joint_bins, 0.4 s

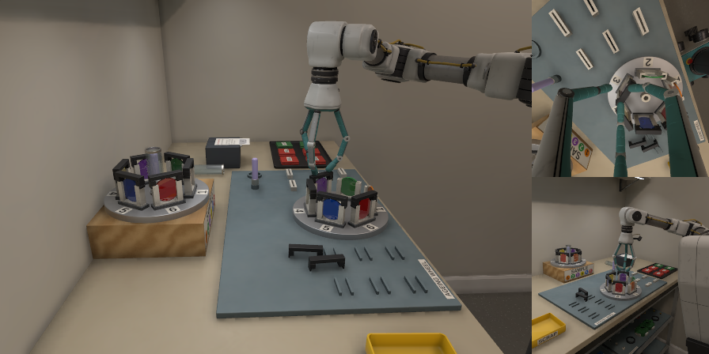R joints 99 60 -79 122 96 -100 -59, 536 -261 108, 1 0 -100, -52 85 0, 36, tips 0 -25 200, 21 12 199, -21 13 199. Torso joints 239. Base. Camera 679 570 414, -2 -93 -37, -100 2 0

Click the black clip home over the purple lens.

123 128 126 127 123 132 127 53 128 129 128 129 129 128 128 128 128 128 128 128 128
